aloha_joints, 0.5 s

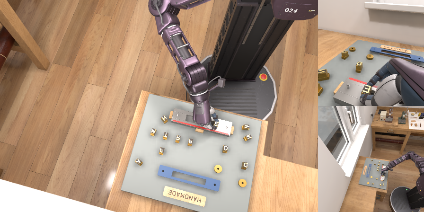R joints -16 55 -6 119 43 -38 57, 412 -232 56, 16 56 -81, 97 -26 1, 6, tips 14 25 104, 13 51 106, 6 38 53, -8 35 47, -18 35 42. Torso joints 715. Base. Camera 722 -423 1071, -35 0 -94, -2 100 0
[-0.282, 0.960, -0.112, 2.079, 0.748, -0.655, 1.003, 0.08, 0.014, 0.025, 0.104, 0.013, 0.051, 0.106, 0.006, 0.038, 0.053, -0.008, 0.035, 0.047, -0.018, 0.035, 0.042, 0.715, 0.000, 0.000, 0.000]

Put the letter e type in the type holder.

[-0.287, 0.968, -0.100, 2.094, 0.751, -0.666, 1.012, 0.27, 0.013, 0.014, 0.105, 0.013, 0.063, 0.106, 0.005, 0.037, 0.053, -0.008, 0.034, 0.049, -0.018, 0.034, 0.044, 0.715, 0.000, 0.000, 0.000]
